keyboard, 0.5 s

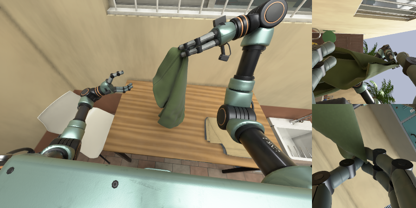R 93 209 357, -93 34 -14, -4 -47 -88, 0, tips 0 -9 145, 12 3 147, -12 3 147. L -170 454 470, 93 -26 27, -27 -96 -2, 87, tips 0 56 146, 12 -48 147, -12 -48 147. Base. Camera 831, 0 83 56, 100 0 0

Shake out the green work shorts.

L> d55 r12 s44 i4 e9 l15 x25 thumb 0 -13 0 index 0 5 0 middle 0 5 0
